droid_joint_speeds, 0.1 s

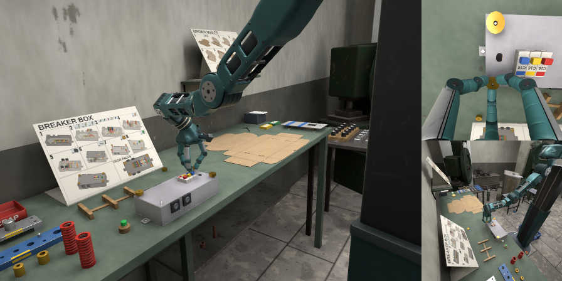R joints -7 41 44 -38 -99 -70, 568 -10 76, 0 -1 -100, 25 97 -1, 17, tips 0 -15 150, 15 9 151, -15 8 151. Torso joints 824. Base. Camera -240 487 433, 78 -57 -27, -60 -80 -6

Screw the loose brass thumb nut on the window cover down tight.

[0.03, 0.28, -0.56, 0.20, -0.15, 0.68, 0.90, 0.000, 0.000, 0.000, 0.000, 0.000, 0.000, 0.000, 0.000, 0.000, 0.000, 0.000, 0.000, 0.00]
